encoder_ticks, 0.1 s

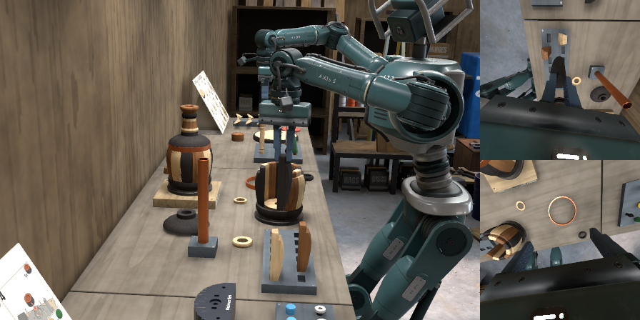R joints 130 47 -122 95 -64 88 -140, 468 -268 308, -1 0 -100, 0 -100 0, 110. L joints 127 74 -111 103 103 -102 -74, 403 402 300, -1 0 -100, 98 -20 -1, 16. Torso joints 414. Base. Camera 416 1632 634, 7 -96 -27, -100 -8 2
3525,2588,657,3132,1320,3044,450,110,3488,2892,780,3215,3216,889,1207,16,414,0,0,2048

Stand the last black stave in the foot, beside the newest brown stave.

3525,2588,657,3132,1321,3044,450,110,3434,2784,804,3201,3243,940,1110,0,414,0,0,2048
